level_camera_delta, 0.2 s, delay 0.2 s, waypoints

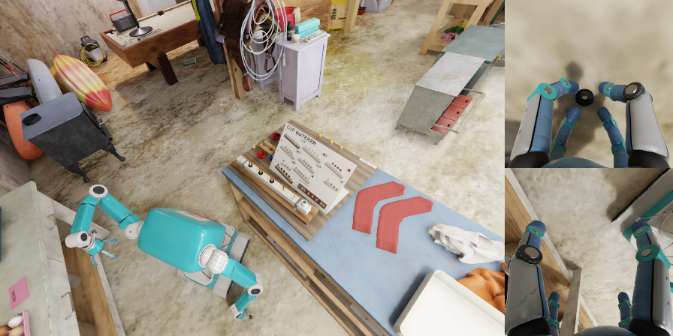R -1019 1136 373, 0 100 -1, 92 0 -40, 126, tips 0 -73 123, 72 0 123, 0 72 123, -72 0 123. L -331 1824 119, -1 100 -1, 38 0 -92, 38, tips 0 25 123, 26 0 123, 0 -26 123, -26 0 123. Base. Camera 1849, -11 78 62, 99 14 0

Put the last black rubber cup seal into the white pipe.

R500500500501499500500t500500500i500500500m500500500r500500500 L498502504500500499499t500500500i500500500m500500500r500500500 B500500500
